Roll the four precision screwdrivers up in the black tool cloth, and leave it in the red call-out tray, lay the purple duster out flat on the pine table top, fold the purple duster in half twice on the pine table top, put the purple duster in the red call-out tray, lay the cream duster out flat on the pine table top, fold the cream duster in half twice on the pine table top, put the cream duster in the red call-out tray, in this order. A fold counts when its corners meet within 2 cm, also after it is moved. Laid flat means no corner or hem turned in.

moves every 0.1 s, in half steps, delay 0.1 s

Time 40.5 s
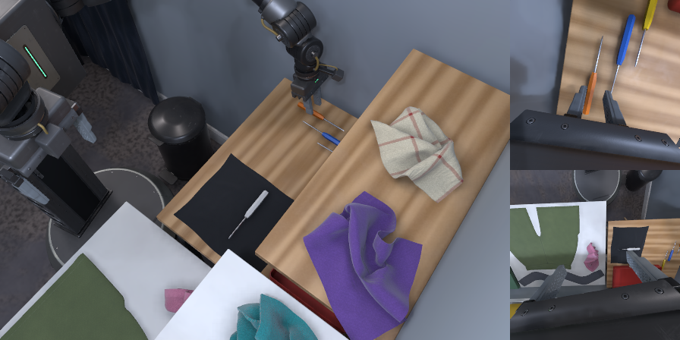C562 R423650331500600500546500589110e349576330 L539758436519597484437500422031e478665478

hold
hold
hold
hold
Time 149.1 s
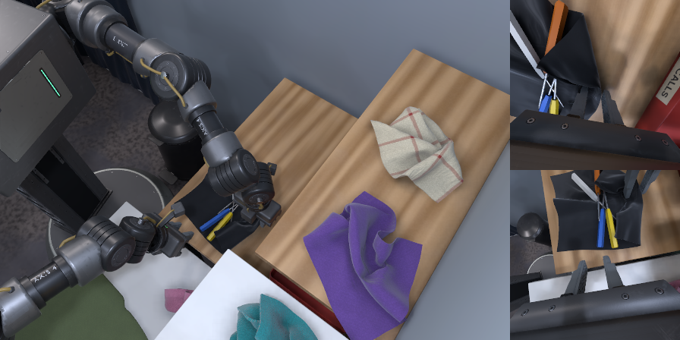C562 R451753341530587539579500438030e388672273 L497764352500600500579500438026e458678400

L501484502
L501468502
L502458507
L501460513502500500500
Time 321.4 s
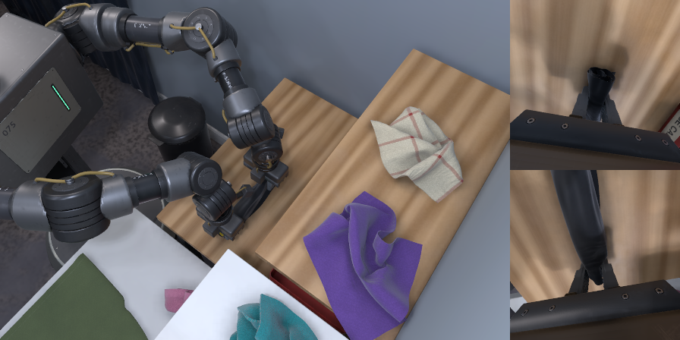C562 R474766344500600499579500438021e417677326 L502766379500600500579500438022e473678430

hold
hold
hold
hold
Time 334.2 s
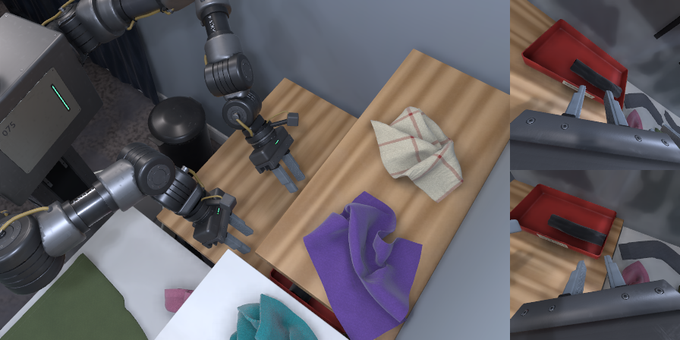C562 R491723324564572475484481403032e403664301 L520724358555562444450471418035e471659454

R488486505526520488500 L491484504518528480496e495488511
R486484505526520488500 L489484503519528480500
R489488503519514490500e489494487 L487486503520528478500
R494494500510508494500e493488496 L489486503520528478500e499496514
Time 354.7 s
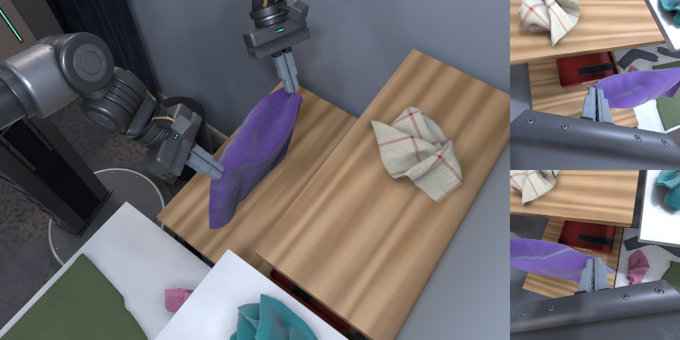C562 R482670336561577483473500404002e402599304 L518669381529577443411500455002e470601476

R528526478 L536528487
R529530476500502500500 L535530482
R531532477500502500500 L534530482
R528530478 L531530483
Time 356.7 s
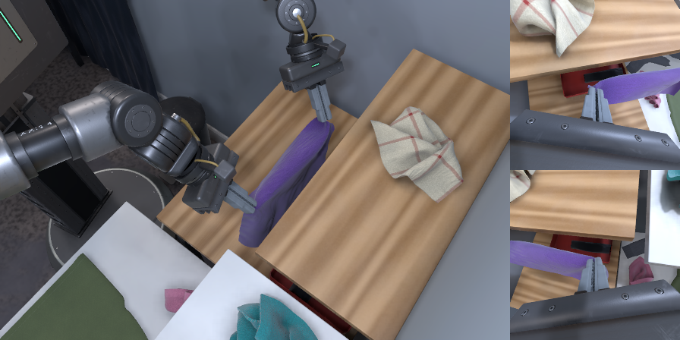C562 R495682326561577481469500405002e407611304 L533683374529577443411500455002e476612462

L500500500
hold
hold
hold
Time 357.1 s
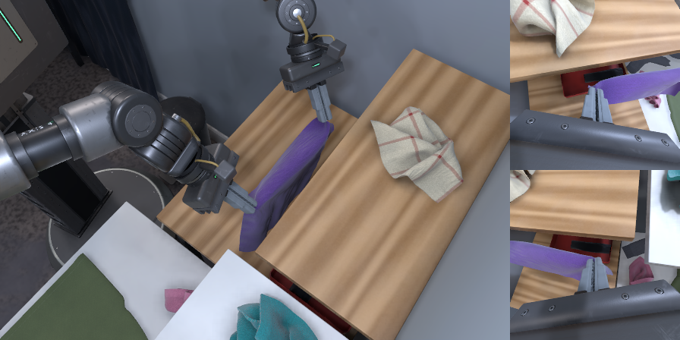C562 R495682326561577481469500405002e407611304 L533683374529577443411500455002e476612462

hold
hold
hold
hold
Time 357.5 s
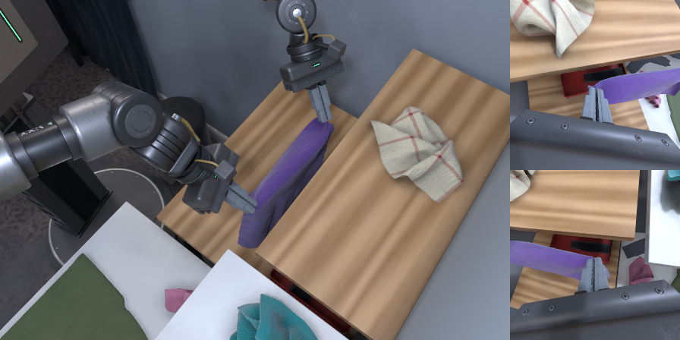C562 R495682326561577481469500405002e407611304 L533683374529577443411500455002e476612462

hold
hold
hold
hold
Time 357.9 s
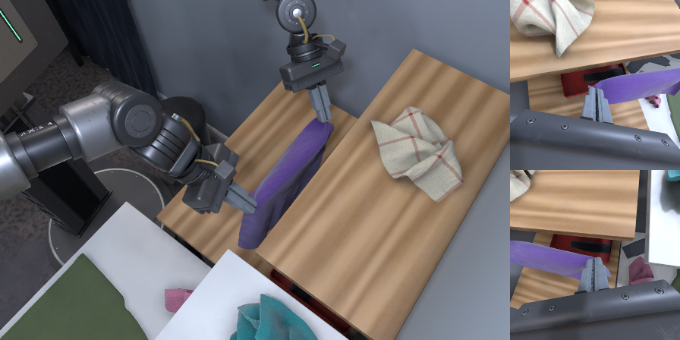C562 R495682326561577481469500405002e407611304 L533683374529577443411500455002e476612462

hold
hold
hold
hold
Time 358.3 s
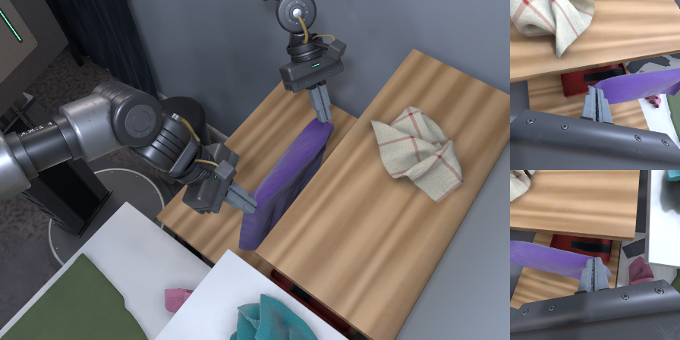C562 R495682326561577481469500405002e407611304 L533683374529577443411500455002e476612462

hold
hold
hold
hold
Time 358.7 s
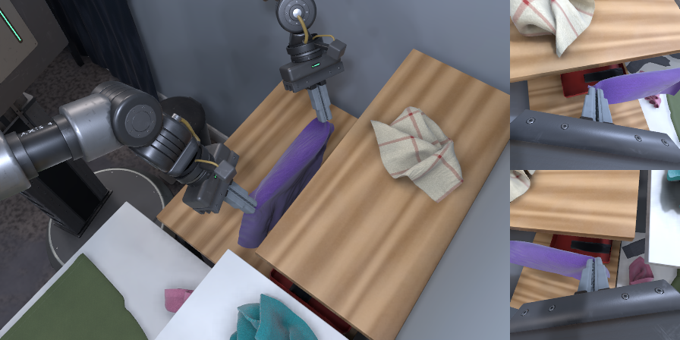C562 R495682326561577481469500405002e407611304 L533683374529577443411500455002e476612462

hold
hold
hold
hold
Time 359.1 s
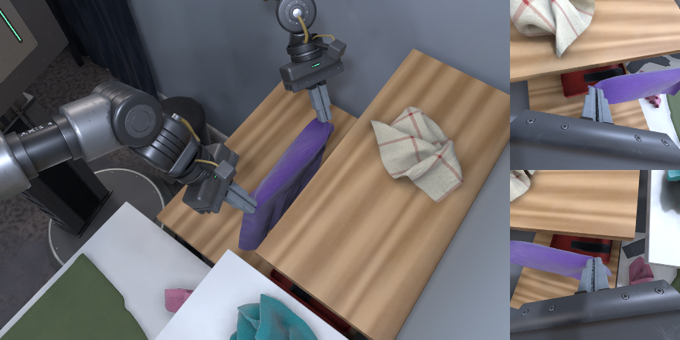C562 R495682326561577481469500405002e407611304 L533683374529577443411500455002e476612462

hold
hold
R495522503 L497524503502498500500
R492546508500500502500 L492546506501496502500
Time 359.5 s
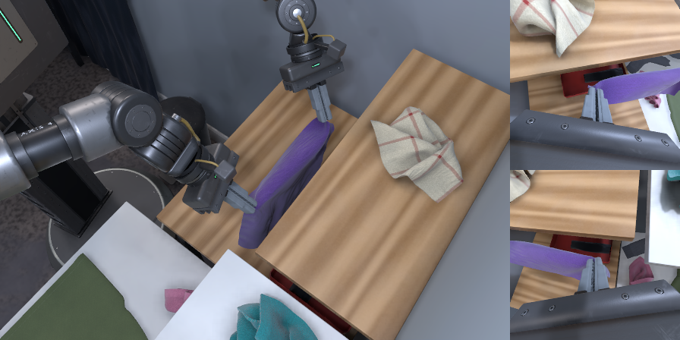C562 R495684326561577481469500405002e407611303 L533684374530577443411501454002e476612462

R493562511 L491560510501494502500
R493560511501500502500e513528507 L493560511501494502500
R491560512501502502500e509530504 L490560514504496501500
R484556515501502502500e509530504 L483556516504496501500
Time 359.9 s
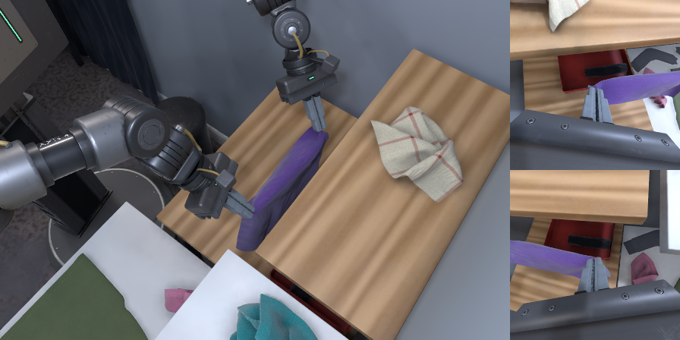C562 R493696329559578481469500405002e410618304 L531697376530578446413500451002e477619463

R477552519501500504500 L476550521505494503500
R469548525501500504500 L468548527507494506500
R463546532502500507500 L462544529509494506500e503524521
R460544535 L459542533511494507500e503526521
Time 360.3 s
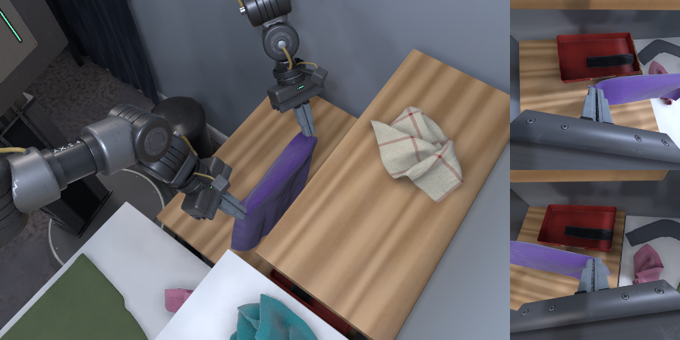C562 R487707333557580481469500405002e411623305 L525707381530582451415499447002e478623466

R460542535502500507500 L458544537511494507500
R458544535 L458544535511496507500
R459542533502500507500 L458544535511496507500
R456544534502500507500 L459542533511494507500
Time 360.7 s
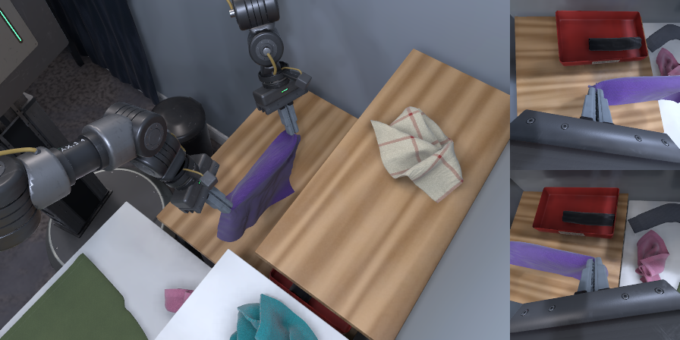C562 R480714340554582482469500405002e413627307 L518714388528586457417499445002e478626469

R458544535502500507500 L458542535511494507500
R458544535500500506500 L458544537511494507500e501520513
R459542533502500509500 L456544536511494507500e501532519
R458542535504500509500 L454544536511494507500e500526516
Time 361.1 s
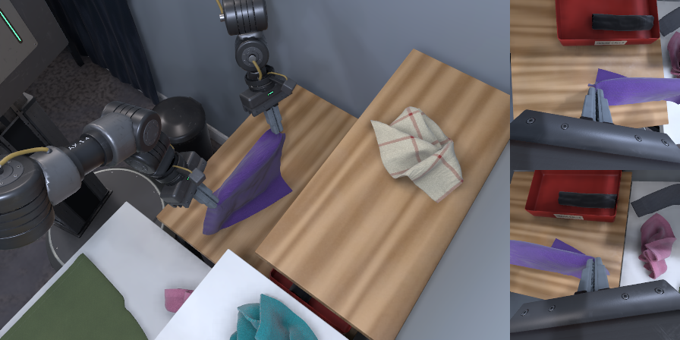C562 R472723347550585483469500405002e414632310 L509723395526590465419500441002e478629471

R458544535503500511500 L454542536510494509500
R457544532503500511500 L454544536510494509500
R459542531503500511500 L454542536508494508500
R459542533503500511500 L451544537509494506500
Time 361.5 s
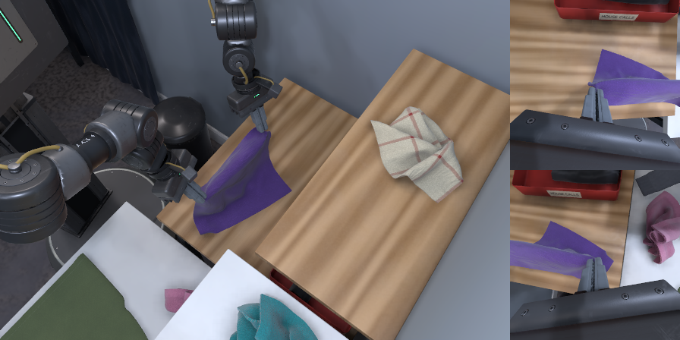C562 R462733354543589486469500405002e416640315 L498733403521594472422499437002e479635474

R457542532503500511500e505528520 L453542538509494506500
R457542532505500512500e504526517 L452542535510494509500
R457544532505500512500e503528519 L454540534510494509500
R461540531503500511500 L455540532509494506500
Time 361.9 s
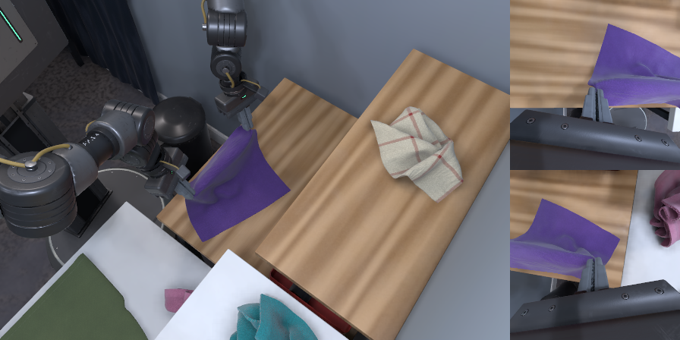C562 R454742361536593488469500405002e417646318 L489742410517596480425500434002e479639475

R474526520 L472526522505496503500
L489510510
hold
hold
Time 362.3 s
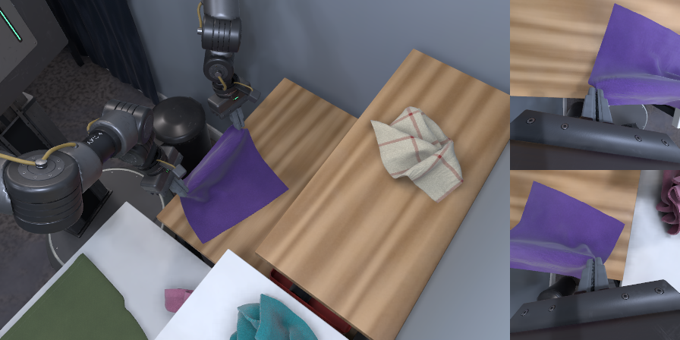C562 R450745364533594489469500405002e417648321 L485745413516597482426500433002e478641475

hold
hold
hold
R500498502 L498498501
hold
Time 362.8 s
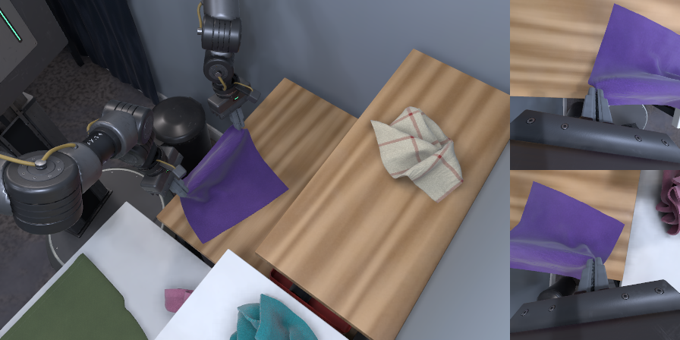C562 R450745364533594489469500405002e417648321 L485745413516597482426500433002e478641475

hold
R498500500
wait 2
R487518509501500504500 L492518508501498502500
R476538521502500507500 L483538516505498503500e498538508
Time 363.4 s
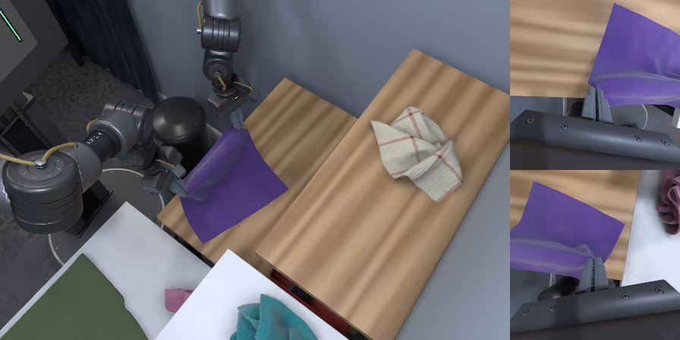C562 R450745364533594489469500405002e417648321 L485745413516597482426500433002e478641475

R471548526504500507500 L481548520505496505500
R473544524502500507500 L482544520505496505500
R478538521503500505500 L485540517
R481534518 L488536514504500501500
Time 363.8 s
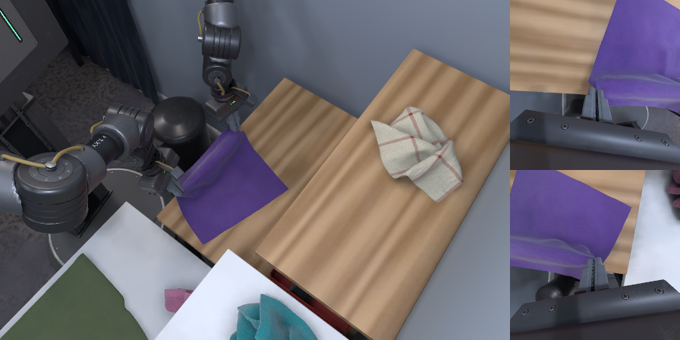C562 R445755369528596491469500405002e417656324 L481754417513598486428500431002e478649476

R484532515501500502500 L491532512
R486530513 L491530510502500500500
R489528512e494532509 L493528511
R491526512e490540499 L494528509
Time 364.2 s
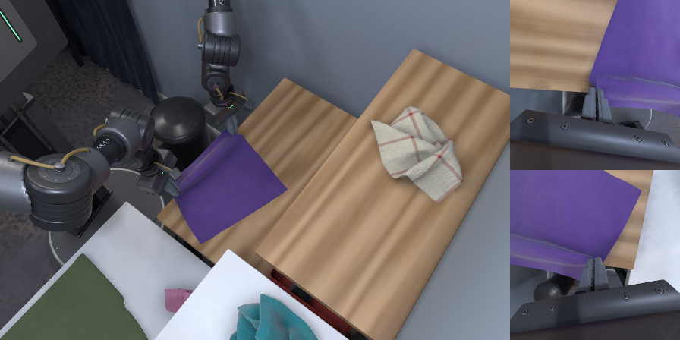C562 R442760371526596492469500405002e417661326 L480760419513598487428500431002e477653476

R494518507e492530500 L497516505500498502500
Re496512499 L498506501
hold
hold
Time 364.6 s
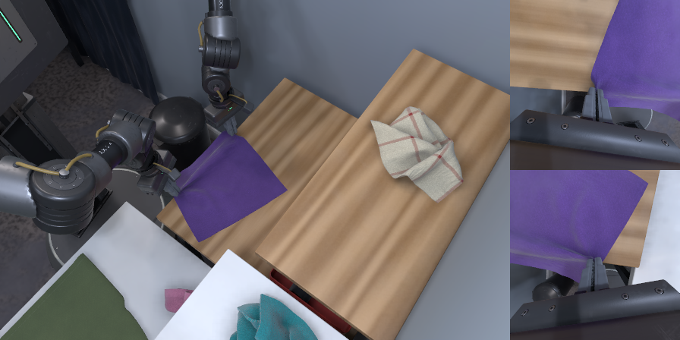C562 R441764373527596492469500405002e415666327 L479764421512598487428500430002e477655477

hold
hold
hold
hold
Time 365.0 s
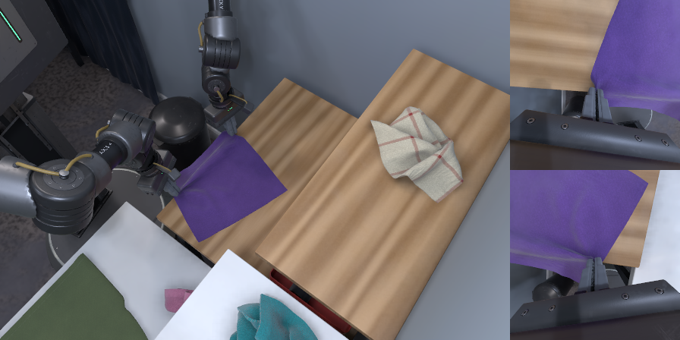C562 R441764373527596491469500405002e415666327 L479764421512598487428500430002e477655476

R500500500500500502510 L500502500502502500510
R500500500500500502506 L500502500500502500507
R500502500 L500502500500500500500
hold
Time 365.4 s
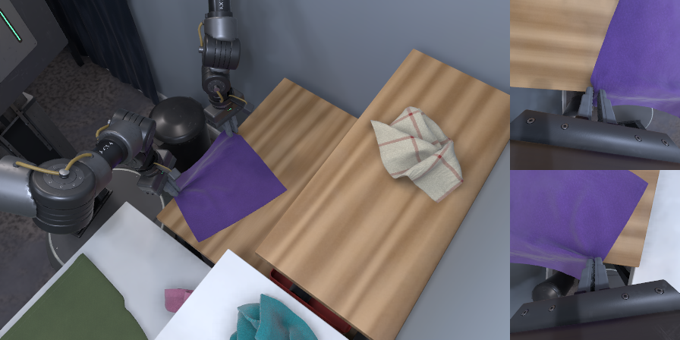C562 R441764373526596491469500405009e415666327 L479764420512598487428500431012e477655476

L500498500500500500497
hold
L500500500500500500506
hold
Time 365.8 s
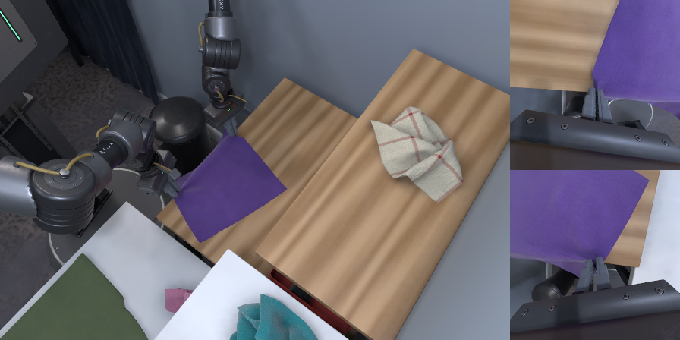C562 R441764373526596491469500405007e415666327 L479764421512598487428500431002e477655476

hold
hold
R500498500500500500508 L498500500500500500508
hold
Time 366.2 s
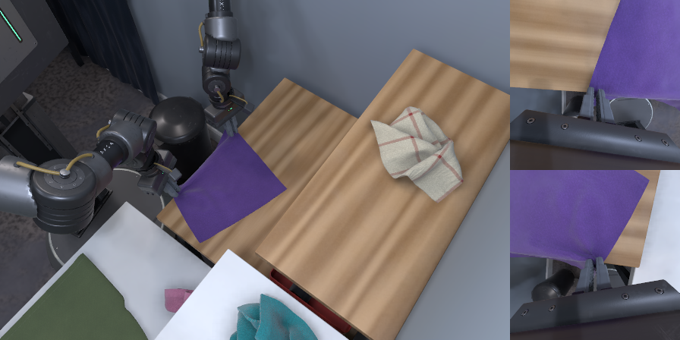C562 R441764373526596491469500405007e415666327 L479764421512598487428500431013e477655476

R500500500
hold
R500500500500500500508 L500500500500500500508
hold
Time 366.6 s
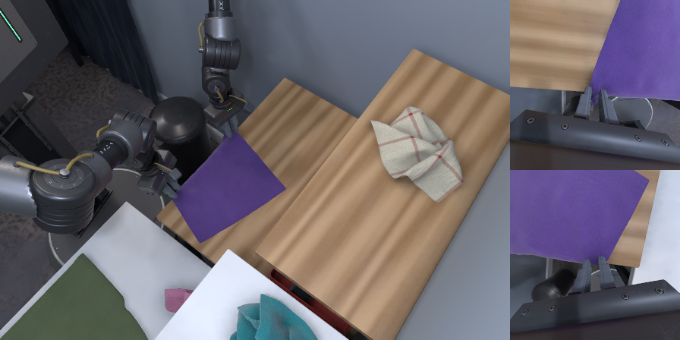C562 R441764373526596491469500405022e415666327 L479764421512598487428500431021e477655476

hold
hold
R500498500500500500507 L500498500500500500507
L500496500
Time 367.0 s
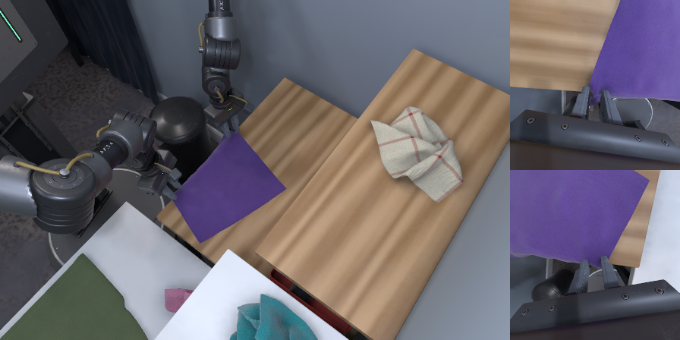C562 R441764373526596491469500405023e415666327 L479764421512598487428500431023e477655476

R500488498 L500488498
R503476497 L501474496
R506464493 L504464493
R506462493 L504460491
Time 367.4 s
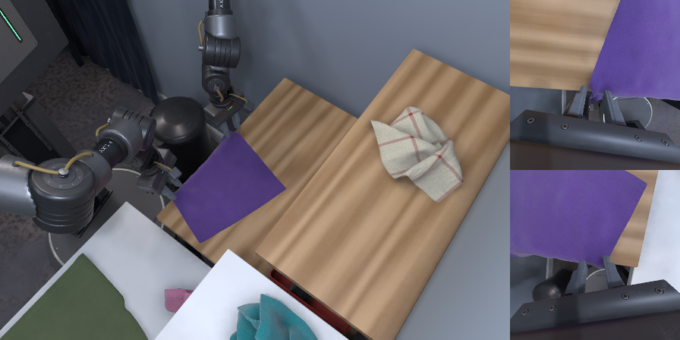C562 R441761373526596491469500405030e416663326 L479761420512598487428500431030e477652477

R510464486500502500496 L513462483500500498496
R514470477500506500500 L524468469497498495500
R520474470500510500496 L534474457493496494496
R523478465501512502500 L538478454493496494500
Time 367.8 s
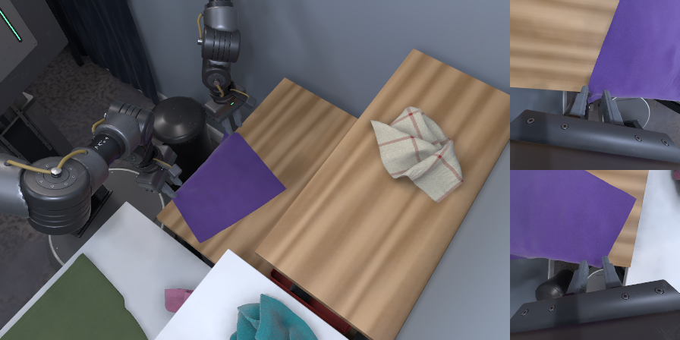C562 R443754370526596491467500405026e416659323 L482754417513598486428500430026e478649475

R523480465500514502496 L539478452494496492496e505488470
R523480465500514500500 L539478452494496492500e506484468
R523478467500512500496 L539478452494498492496
R523478465500512500500 L538480454494498492500
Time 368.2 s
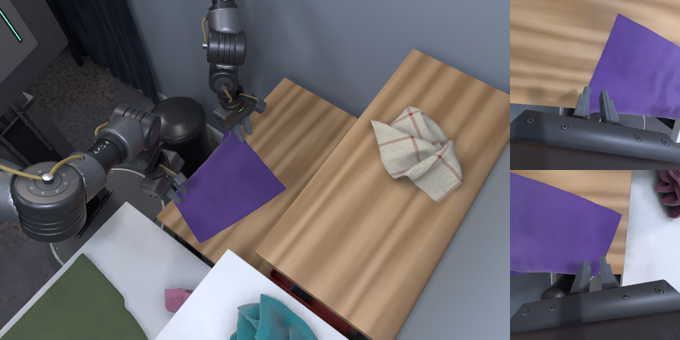C562 R449749362524596489458500409014e416655318 L491749406519596482430500428014e479646468

R518482471500510500500 L530484462493498494500
R508492484 L515490481497498497500
L503496495
hold
